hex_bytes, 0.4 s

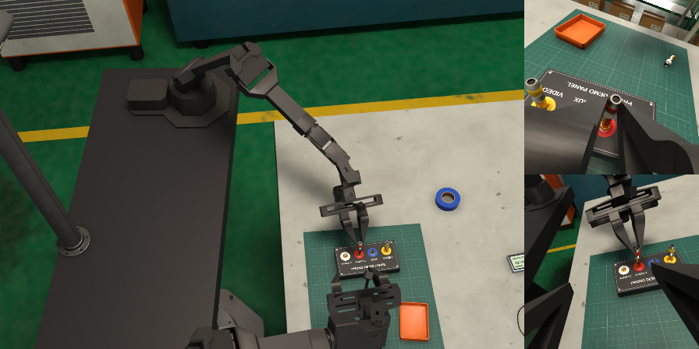R 86 1366 646, -13 52 85, 99 2 14, 66. L 110 1472 784, 17 56 -81, -98 1 -19, 10. Camera 1546, -7 83 56, 100 8 0

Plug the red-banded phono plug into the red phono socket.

8048007FE80080080001E80E7F281580A8187ECFFF
